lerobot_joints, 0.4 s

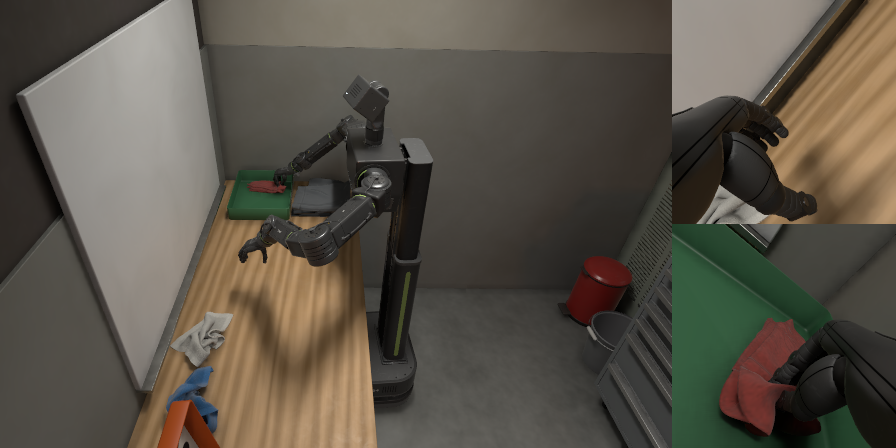R joints -15 75 -24 79 -24 -6 113, 422 -577 40, 24 -2 -97, 93 -29 23, 0, tips 2 30 103, 17 37 104, 4 45 107, -12 40 103, -23 40 92. L joints 87 54 -112 119 39 -49 69, 489 157 172, 0 -1 -100, -95 32 0, 59, tips 12 -3 104, 18 -76 105, 3 -75 105, -11 -76 102, -23 -74 92. Torso joints 817. Base. Camera 330 1430 1254, -9 -80 -59, -100 9 2
{"right_j1.pos": -14.8, "right_j2.pos": 75.2, "right_j3.pos": -24.5, "right_j4.pos": 78.6, "right_j5.pos": -23.8, "right_j6.pos": -5.8, "right_j7.pos": 113.2, "right_grip.pos": 0, "right_thumb_x.pos": 1.9, "right_thumb_y.pos": 30.2, "right_thumb_z.pos": 103.2, "right_index_x.pos": 17.3, "right_index_y.pos": 37.1, "right_index_z.pos": 103.7, "right_middle_x.pos": 4.2, "right_middle_y.pos": 44.8, "right_middle_z.pos": 107.2, "right_ring_x.pos": -11.6, "right_ring_y.pos": 39.7, "right_ring_z.pos": 102.7, "right_little_x.pos": -22.7, "right_little_y.pos": 40.1, "right_little_z.pos": 91.6, "left_j1.pos": 86.7, "left_j2.pos": 54.3, "left_j3.pos": -111.6, "left_j4.pos": 119.1, "left_j5.pos": 39.3, "left_j6.pos": -49.1, "left_j7.pos": 68.6, "left_grip.pos": 74, "left_thumb_x.pos": 12.2, "left_thumb_y.pos": -3.4, "left_thumb_z.pos": 104.4, "left_index_x.pos": 18.0, "left_index_y.pos": -75.5, "left_index_z.pos": 104.9, "left_middle_x.pos": 3.3, "left_middle_y.pos": -75.5, "left_middle_z.pos": 105.3, "left_ring_x.pos": -10.6, "left_ring_y.pos": -75.9, "left_ring_z.pos": 102.0, "left_little_x.pos": -22.6, "left_little_y.pos": -74.3, "left_little_z.pos": 91.9, "t1.pos": 817.4, "forward.pos": 0.0, "left.pos": 0.0, "turn_left.pos": 0.0}

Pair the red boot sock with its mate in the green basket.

{"right_j1.pos": -15.7, "right_j2.pos": 74.2, "right_j3.pos": -23.2, "right_j4.pos": 78.1, "right_j5.pos": -24.5, "right_j6.pos": -5.5, "right_j7.pos": 112.9, "right_grip.pos": 0, "right_thumb_x.pos": 17.9, "right_thumb_y.pos": 70.3, "right_thumb_z.pos": 79.4, "right_index_x.pos": 14.7, "right_index_y.pos": 18.6, "right_index_z.pos": 91.6, "right_middle_x.pos": 4.4, "right_middle_y.pos": 29.5, "right_middle_z.pos": 98.9, "right_ring_x.pos": -9.5, "right_ring_y.pos": 33.4, "right_ring_z.pos": 99.4, "right_little_x.pos": -23.6, "right_little_y.pos": 40.5, "right_little_z.pos": 91.6, "left_j1.pos": 86.7, "left_j2.pos": 54.3, "left_j3.pos": -111.6, "left_j4.pos": 119.1, "left_j5.pos": 39.2, "left_j6.pos": -49.1, "left_j7.pos": 68.6, "left_grip.pos": 74, "left_thumb_x.pos": 12.3, "left_thumb_y.pos": -3.3, "left_thumb_z.pos": 104.4, "left_index_x.pos": 18.0, "left_index_y.pos": -75.7, "left_index_z.pos": 104.9, "left_middle_x.pos": 3.3, "left_middle_y.pos": -76.1, "left_middle_z.pos": 105.3, "left_ring_x.pos": -10.6, "left_ring_y.pos": -76.4, "left_ring_z.pos": 102.0, "left_little_x.pos": -23.3, "left_little_y.pos": -77.2, "left_little_z.pos": 90.5, "t1.pos": 817.3, "forward.pos": 0.0, "left.pos": 0.0, "turn_left.pos": 0.0}
